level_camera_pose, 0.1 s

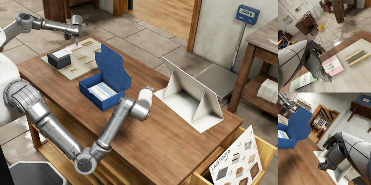R 73 998 1176, 11 84 54, 17 -55 82, 64, tips 12 11 134, 25 91 136, 6 91 136, -12 91 131. L -440 1118 1987, 4 100 6, 71 1 -71, 93, tips 10 4 133, 25 -106 136, 7 -105 135, -11 -106 131. Base. Camera 1189, 3 63 78, 100 -5 0
R518750544511584554517445582064t500500500i500500500m500500500r500500500 L390779747504600506571501429093t500500500i500500500m500500500r500500500 B500500500

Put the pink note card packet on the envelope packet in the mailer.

Ri500499500 L390789747504600506570502429093
